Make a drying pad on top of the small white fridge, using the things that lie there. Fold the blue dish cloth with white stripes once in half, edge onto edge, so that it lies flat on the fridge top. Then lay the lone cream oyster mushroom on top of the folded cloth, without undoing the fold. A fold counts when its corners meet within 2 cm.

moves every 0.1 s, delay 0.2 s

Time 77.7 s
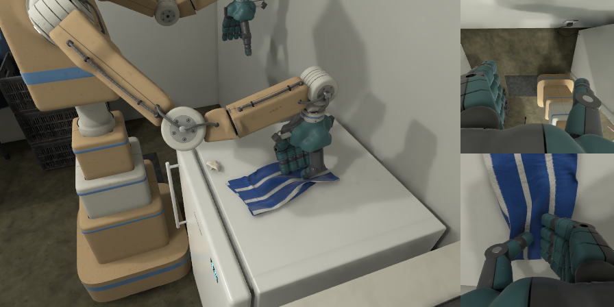C540 R552658419500600501454499589016t500477680i543519683m514519683r486519683l457519683e472608407 L511639602500600500533500406156t500597680i543407683m514407683r486407683l457407683e433601592

R500504501t500498500i500503500m500503500r500503500l500503500
R501505500t500497500
R501505499t500493501i500505500m500505500r500505500l500505500
R501504499t500493501m500503500r500503500l500503500
R501504499t500489501i500507500m500506500r500505500l500505500
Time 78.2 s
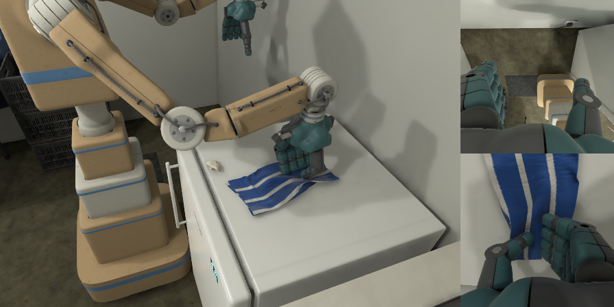C540 R552658419500600501454500589017t500478680i543520683m514520683r486520683l457520683e472608407 L511639602500600500533500406156t500597680i543407683m514407683r486407683l457407683e433601591

R501504498t500491501i500505500m500504500r500502500l500502500
R501504498t500487501i500509500m500506500r500505500l500505500
R501504499m500503500r500503500l500503500
R501504499t500486501i500511500m500506500r500505500l500505500
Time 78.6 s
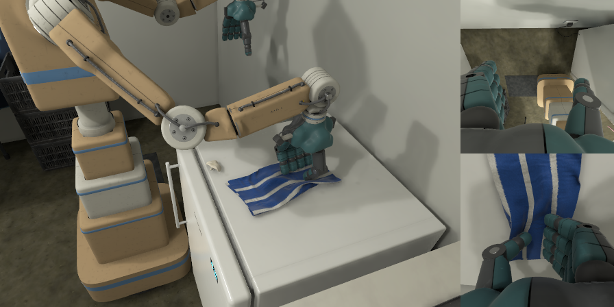C540 R553658418500600501454500589027t500473680i543525683m514525683r486525683l457525683e472607407 L511639602500600500533500406156t500597680i543407683m514407683r486407683l457407683e433601591

R501504498t500488501m500503500
R501505498t500486501i500512500m500505500r500505500l500505500
R500505499t500488500i500511499m500504500r500504500l500504500
R500504499t500487500i500513499m500505500r500504500l500504500
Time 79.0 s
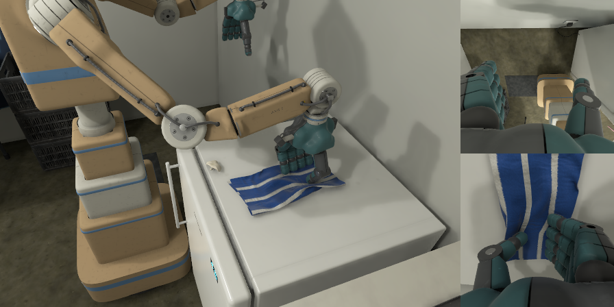C540 R553658416500600500454500589042t500464680i543531683m514531683r486531683l457531683e473607407 L511639602500600500533500406156t500597680i543407683m514407683r486407683l457407683e433601591

R501504498t500487500i500513499m500505500r500505500l500504500
R501504499i500514500m500505501r500505501l500503501
R501504499t500488501i500515500m500507501r500507501l500504501
R501504499t500490501i500514500m500506501
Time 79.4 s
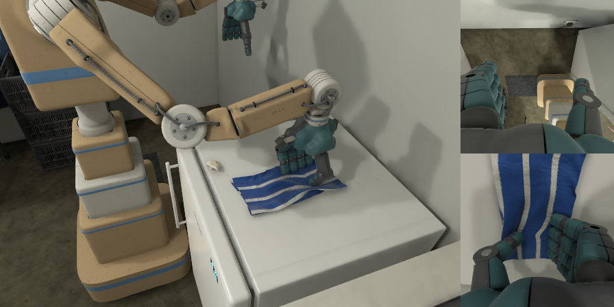C540 R554658415500600500454500589056t500456680i543537683m514537683r486537683l457537683e473606406 L511639602500600500533500406156t500597680i543407683m514407683r486407683l457407683e433601591

R501504499t500490500i500516499m500507500r500507500l500503500
Rt500492500m500506500
R501504499t500490500i500515498m500507500r500504500l500502500
R501504499t500492500r500501500
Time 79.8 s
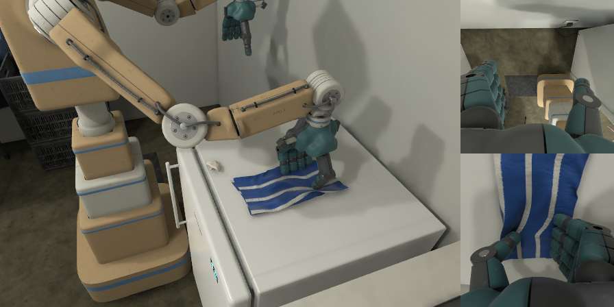C540 R554658414500600501454500589069t500450680i543544683m514544683r486544683l457544683e473605406 L511639602500600500533500406156t500597680i543407683m514407683r486407683l457407683e433601591

R501504499i500511499r500499500
R501504499t500498500i500505499m500501500r500498500l500498500
R500504499t500502500i500499500m500499500r500499500l500499500
R500504500t500506500i500498500m500498500r500498500l500498500
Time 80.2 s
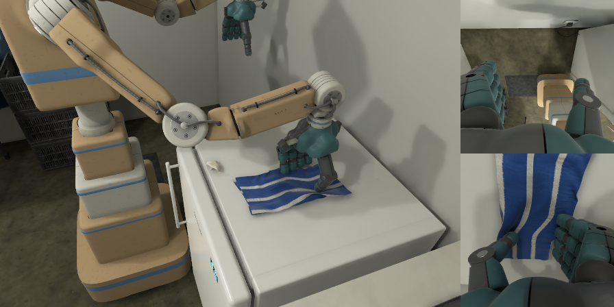C540 R555658413500600500454500589079t500445680i543549683m514549683r486549683l457549683e474605406 L511639602500600500533500406156t500597680i543407683m514407683r486407683l457407683e433601591

R499503501t500509500i500496500m500496500r500496500l500496500
R499495501
R499486502t500508500i500495500m500495500r500495500l500495500
R500477502500499500500t500516498i500492500m500492500r500492500l500492500
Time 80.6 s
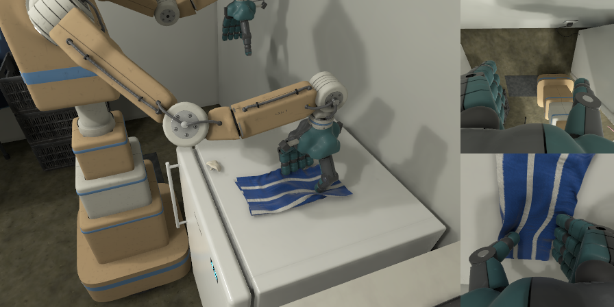C540 R556658412500600500454500589073t500449680i543547683m514547683r486547683l457547683e474604406 L511639602500600500533500406156t500597680i543407683m514407683r486407683l457407683e433601591

R499475503499499500500t500524495i500487499m500487499r500487499l500487499
R500477503t500524494i500487498m500487498r500487498l500487498
R500481502t500498502i500501501m500501501r500501501l500501501
R500489502t500487503i500505501m500505501r500505501l500505501
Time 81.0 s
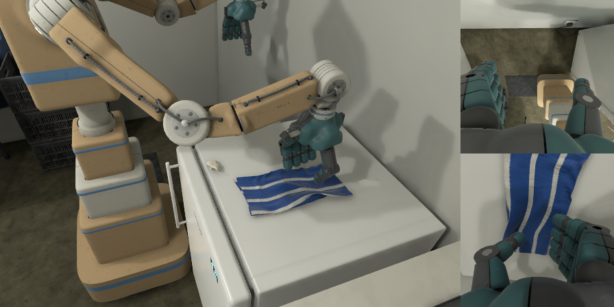C540 R555650412501600500454500589050t500463678i543539683m514539683r486539683l457539683e475602404 L511639602500600500533500406156t500597680i543407683m514407683r486407683l457407683e433601592

Rt500485504
hold
hold
R503502491500503500500t500498500i500499500m500499500r500499500l500499500 L500501502
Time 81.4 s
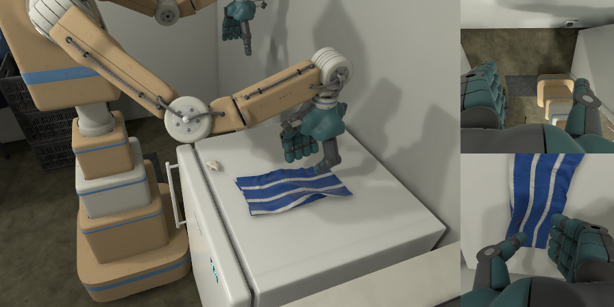C540 R555644412500600500454500589050t500463679i543538683m514538683r486538683l457538683e476599404 L511639602500600500533500406156t500597680i543407683m514407683r486407683l457407683e433601592

R507505480499507500500t500499500
R509507472499509500500
R510508470499510500500
R510508469499510500500
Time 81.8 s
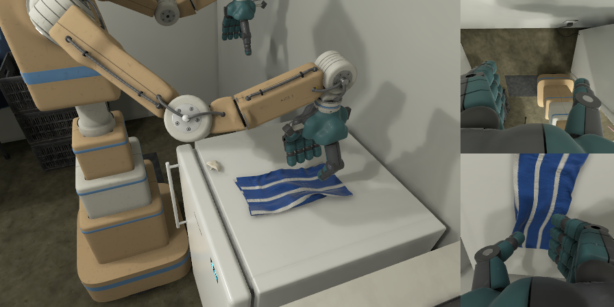C540 R557645407500600500458501591054t500459680i543538683m514538683r486538683l457538683e477598402 L511639602500600500533500406156t500597680i543407683m514407683r486407683l457407683e433601592

R510510469499510500500 L501503502
R508515476499507499500
R503520484498504499500
R500519492
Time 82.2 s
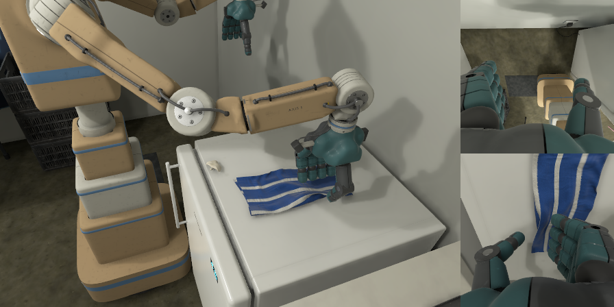C540 R562649392499600499473501596054t500459680i543538683m514538683r486538683l457538683e479592401 L511639602500600500533500406156t500597680i543407683m514407683r486407683l457407683e433601592

R499516497
R498512499
R497508500
hold
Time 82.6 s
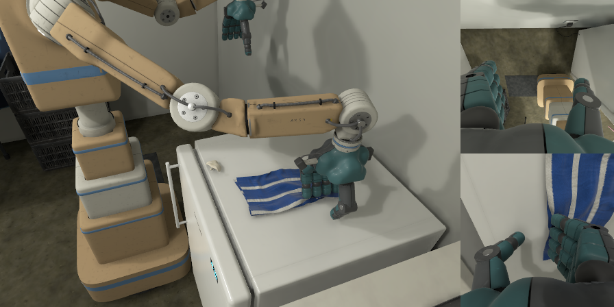C540 R564657386500600498477502597054t500459680i543538683m514538683r486538683l457538683e481591403 L511639602500600500533500406156t500597680i543407683m514407683r486407683l457407683e433601592

R496503502
Rm500501500r500501500
R496501502i500501500
R496495502500501500500i500501501m500501501r500501501
R497486502
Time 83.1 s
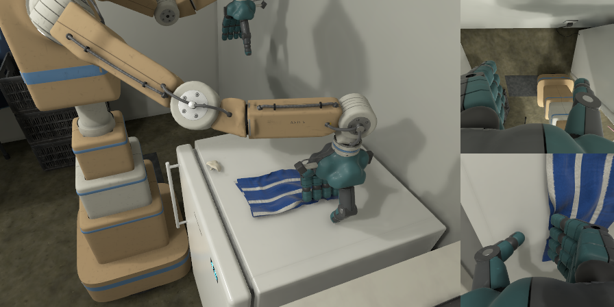C540 R564658386500600498476502597054t500459680i543538683m514538683r486538683l457538683e481591404 L511639602500600500533500406156t500597680i543407683m514407683r486407683l457407683e433601592

R497478503500500500500
R497475504
R499475504501499499500
R500477505
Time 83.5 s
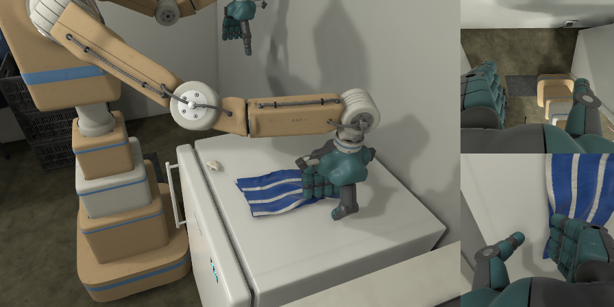C540 R563654385499600499477501597054t500459680i543539684m514539684r486539684l457539684e481589402 L511639602500600500533500406156t500597680i543407683m514407683r486407683l457407683e433601592

R500485505
hold
R499499503500500500500
hold
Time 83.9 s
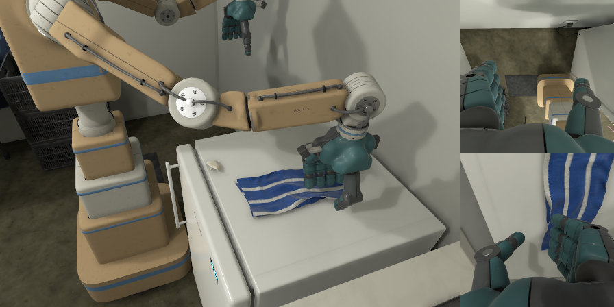C540 R564645386500600500477500597054t500459680i543539684m514539684r486539684l457539684e481587400 L511639602500600500533500406156t500597680i543407683m514407683r486407683l457407683e433601592

hold
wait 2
R497499502
R497498502
hold
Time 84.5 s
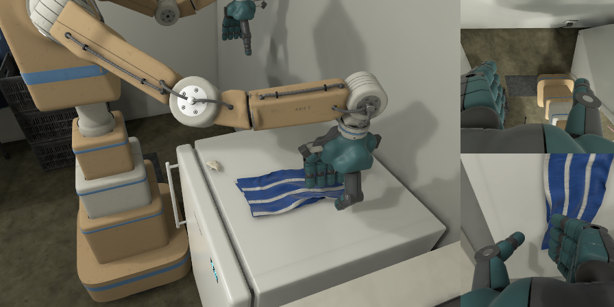C540 R564645385499600500477500597054t500459680i543539684m514539684r486539684l457539684e481586401 L511639602500600500533500406156t500597680i543407683m514407683r486407683l457407683e433601592

hold
R498499503
hold
R498497503 L501501501
R498493503e507481504 L501496501e509493485
R498486503e507474505 L501489502e509486485
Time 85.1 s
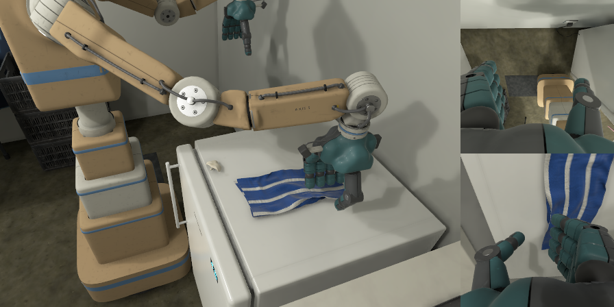C540 R564645385499600500477500597054t500459680i543539684m514539684r486539684l457539684e481586400 L511639602500600500533500406156t500597680i543407683m514407683r486407683l457407683e433601592

R498479504e507469505 L501483502e509480485
R498474504e507466504 L500479502e509478485
R499474505e507466504 L500479502e510478485
R499478505e507468504 L501484502e509480484
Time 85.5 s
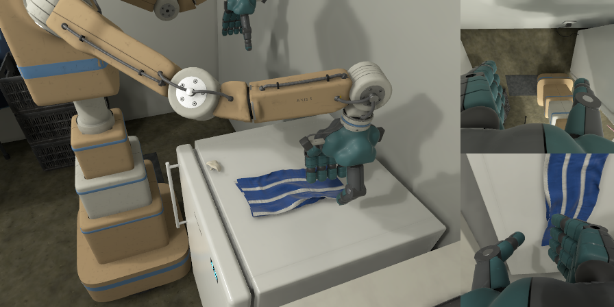C540 R563638385499600500477500597054t500459680i543539684m514539684r486539684l457539684e481581400 L511632602500600500533500406156t500597680i543407683m514407683r486407683l457407683e433596592

R499480505e506469504 L501486501e509480484
R500480504e506468504 L501485501e509480483
R500479504e507468505 L501485502e509481484
R499480505500499499500e506470504 L501486502e509482484
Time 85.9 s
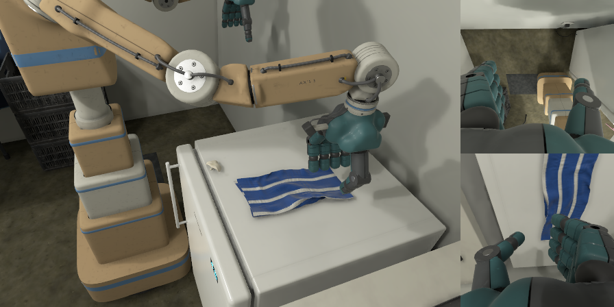C540 R564629385499600500477500597054t500459680i543539684m514539684r486539684l457539684e481573401 L511623602500600500533500406156t500597680i543407683m514407683r486407683l457407683e433587592

R499481505e506470504 L501486502e509482483
R500480505e506469504 L501486502e509482483
R500480506499499498500e507469504 L501487502e509482483
R500477506e506467504 L501485502e509480483
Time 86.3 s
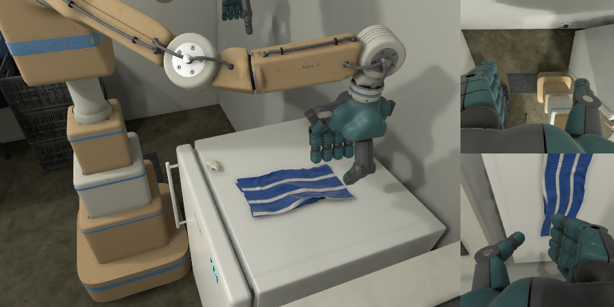C540 R564622385499600500477499597054t500459680i543539684m514539684r486539684l457539684e481565401 L511616602500600500533500406156t500597680i543407683m514407683r486407683l457407683e433580592

R500475505e507465504 L501482501e509479483
R500475505e508464504 L501482501e510479483
R501476506e508465505 L501484502e509480483
R501479507e508467505 L501487502e509481483
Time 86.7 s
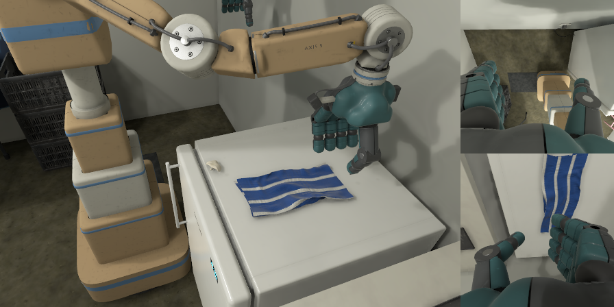C540 R564613385499600500477500597054t500459680i543539684m514539684r486539684l457539684e481557401 L511607602500600500533500406156t500597680i543407683m514407683r486407683l457407683e433571592

R501485506e507471505 L501493502e509486482
Re507478504 Le509494482
hold
hold
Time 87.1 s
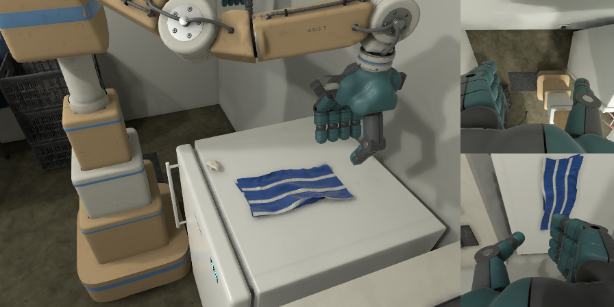C540 R564607385499600500477500597054t500459680i543539684m514539684r486539684l457539684e481549401 L511602602500600500533500406156t500597680i543407683m514407683r486407683l457407683e433563592

R500494506 L501501502
hold
R498496507500500498500t500499501i500501500m500501500r500501500l500501500
R488504511500504499500
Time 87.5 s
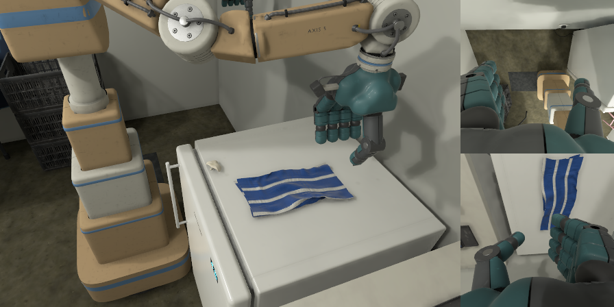C540 R564608385499600500477500597054t500459680i543539684m514539684r486539684l457539684e481549401 L511602602500600500533500406156t500597680i543407683m514407683r486407683l457407683e433563592

R478510515500508499500t500499500
R472512519500511499500
R469514521500512499500
R465518522501513500500
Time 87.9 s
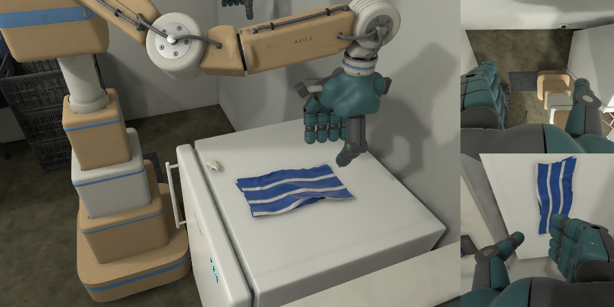C540 R557611388500600499486501599056t500458681i543539684m514539684r486539684l457539684e476555397 L511602602500600500533500406156t500597680i543407683m514407683r486407683l457407683e433563592

R463519523501514501500
R463520523501515501500
R464520523501515501500
R463520523501515502500
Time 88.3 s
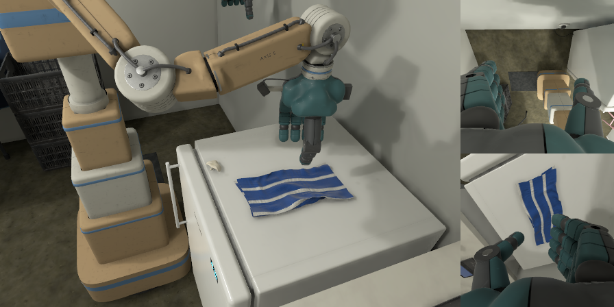C540 R541618397502600499507501600056t500458680i543539684m514539684r486539684l457539684e462566388 L511602602500600500533500406156t500597680i543407683m514407683r486407683l457407683e433563592

R463520523501514502500
R464521523501514502500
R464521524501514501500
R463521524501514501500
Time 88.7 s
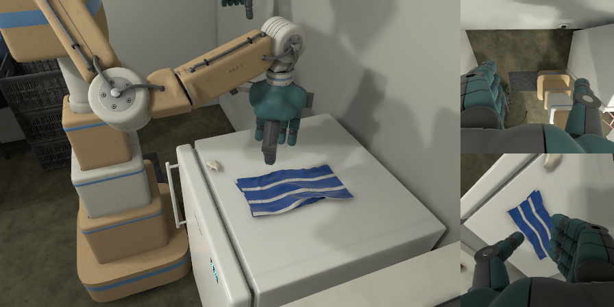C540 R525627406502600499529501596056t500458680i543539684m514539684r486539684l457539684e449574383 L511602602500600500533500406156t500597680i543407683m514407683r486407683l457407683e433563592

R463521523501514502500
R463521524501514502500
R463521524500514501500
R465520523500513501500
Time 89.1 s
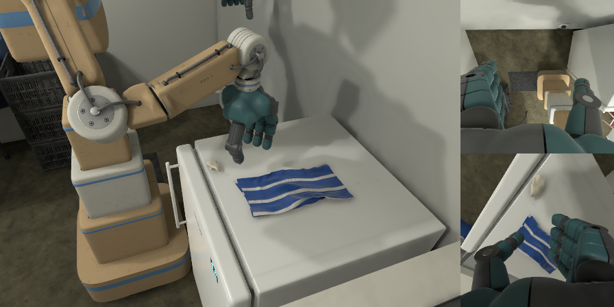C540 R509635415501600499550500586056t500458680i543539684m514539684r486539684l457539684e437583384 L511602602500600500533500406156t500597680i543407683m514407683r486407683l457407683e433563592

R468519522500512501500
R471518520500510501500
R476515516500508501500
R488509510500504501500
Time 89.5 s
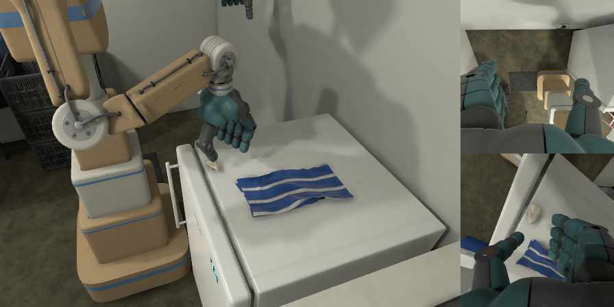C540 R493643424501600499567500574056t500458680i543539684m514539684r486539684l457539684e423594391 L511602602500600500533500406156t500597680i543407683m514407683r486407683l457407683e433563592

R497504505
hold
hold
R500510503500501501500
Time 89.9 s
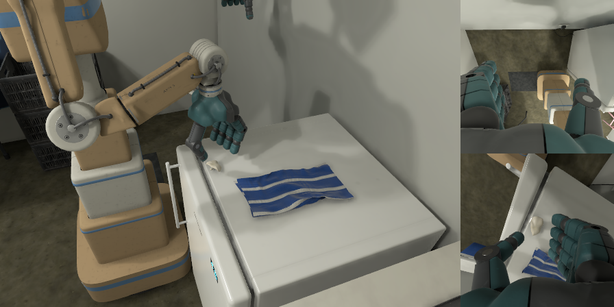C540 R488645426501600499571500570056t500458680i543539684m514539684r486539684l457539684e416598395 L511602602500600500533500406156t500597680i543407683m514407683r486407683l457407683e433563592

R498517503501503501500
R498521503501503500500
R498522503501503500500
R499521503
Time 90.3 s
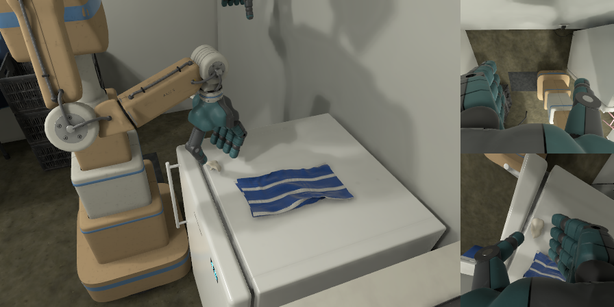C540 R488650426500600500574500568056t500458680i543539684m514539684r486539684l457539684e415598396 L511602602500600500533500406156t500597680i543407683m514407683r486407683l457407683e433563592

R500518502
R500513503
R500510503
hold
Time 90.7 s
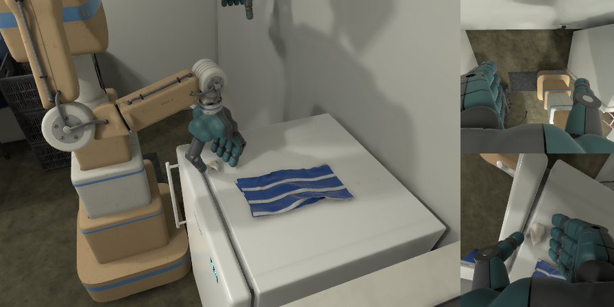C540 R487658426500600501575500566056t500458680i543539684m514539684r486539684l457539684e412600398 L511602602500600500533500406156t500597680i543407683m514407683r486407683l457407683e433563592

hold
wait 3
R501503504
R501504504
Rl500500499
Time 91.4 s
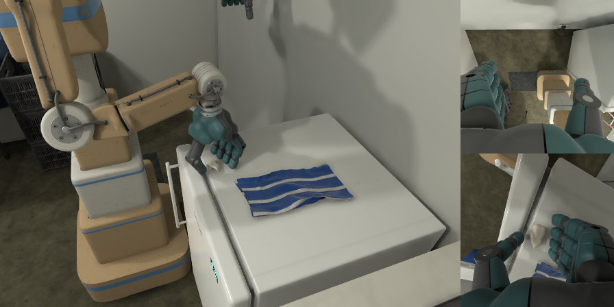C540 R487659426500600501575499566056t500458680i543539684m514539684r486539684l457539684e411601399 L511602602500600500533500406156t500597680i543407683m514407683r486407683l457407683e433563592

hold
hold
R500505503
R500506503
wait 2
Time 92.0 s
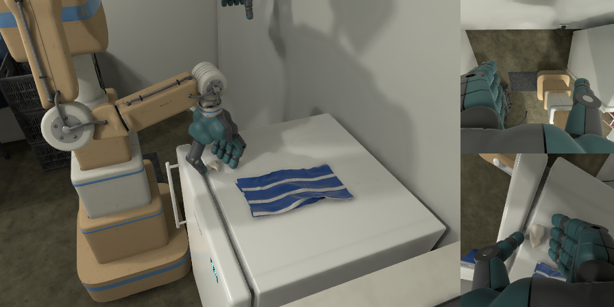C540 R488659426501600501575499566056t500458680i543539683m514539683r486539683l457539683e411601400 L511602602500600500533500406156t500597680i543407683m514407683r486407683l457407683e433563592

R499505503
R499504503t500503500i500497500m500498500r500498500l500498500
Rt500505500i500495500m500495500r500495500l500495500
hold
Rt500505500i500495500m500495500r500495500l500495500
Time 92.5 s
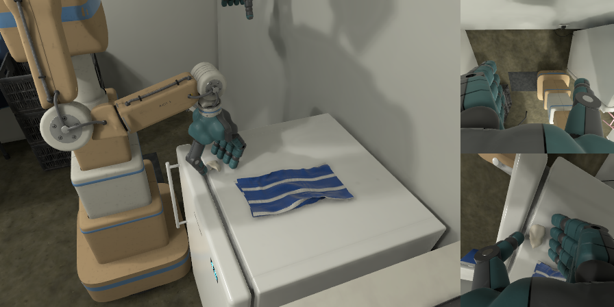C540 R488659426501600501575498566055t500458680i543539683m514539683r486539683l457539683e411601400 L511602602500600500533500406156t500597680i543407683m514407683r486407683l457407683e433563591

Rt500505500i500495500m500495500r500495500l500495500
Rt500505500i500495500m500495500r500495500l500495500
Rt500505500i500495500m500495500r500495500l500495500
Rt500505500i500495500m500495500r500495500l500495500
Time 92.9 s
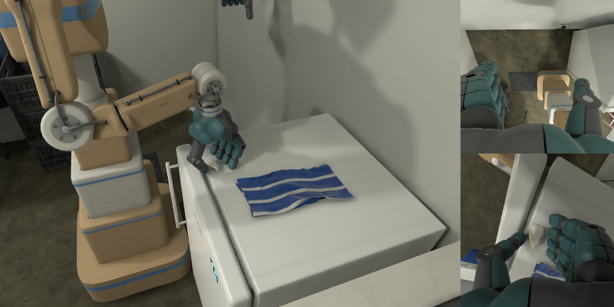C540 R488659426501600501575498566045t500463680i543533683m514533683r486533683l457533683e411601400 L511602602500600500533500406156t500597680i543407683m514407683r486407683l457407683e433563592

Rt500505500i500495500m500495500r500495500l500495500
Rt500505500i500495500m500495500r500495500l500495500
Rt500505500i500495500m500495500r500495500l500495500
Rt500505500i500496500m500496500r500496500l500496500
